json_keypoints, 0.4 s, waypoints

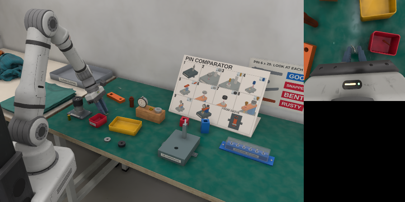R 452 -150 23, -8 -42 -90, -98 19 0, 20. Camera -673 -610 746, 86 16 -49, 18 -98 0
{"arm": {"points": [461.5, -99.6, 131.1, 471.7, -153.5, 22.6, 432.7, -146.0, 22.4]}}

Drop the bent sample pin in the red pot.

{"arm": {"points": [461.6, -99.7, 121.1, 471.7, -153.6, 12.6, 432.7, -146.0, 12.4]}}
